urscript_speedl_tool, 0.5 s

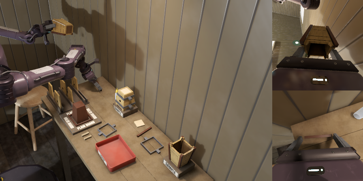R -211 1007 1436, 47 87 18, 37 -1 -93, 110. L -436 677 1563, 81 -40 -44, 56 26 79, 80. Base. Camera 1037, 2 59 81, 100 -4 0

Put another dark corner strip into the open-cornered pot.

speedl(in_tool([0.000, 0.000, 0.026, 0.00, 0.01, 0.02]), a=5) # right
rq_move(47) # right
speedl(in_tool([0.000, 0.000, 0.000, 0.00, 0.00, 0.00]), a=5) # left
rq_move(98) # left
set_base([0.000, 0.000, 0.000])
